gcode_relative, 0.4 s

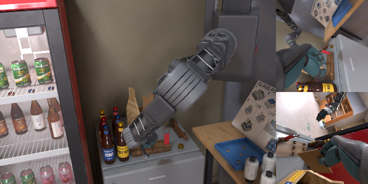R 378 -36 260, 52 5 -86, 3 100 7, 0, tips 15 40 124, 24 54 125, 6 54 125, -10 44 55. L 309 303 185, 41 -35 -84, 43 89 -16, 15, tips 15 -32 124, 24 -62 125, 7 -62 125, -10 -41 66. Base. Camera -74 1145 843, 40 -83 -39, -91 -41 -6

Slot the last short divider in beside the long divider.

T1 G91 G1 X62.5 Y-44.6 Z-28.9 A0.7 B-0.2 C-14.7 S0.0
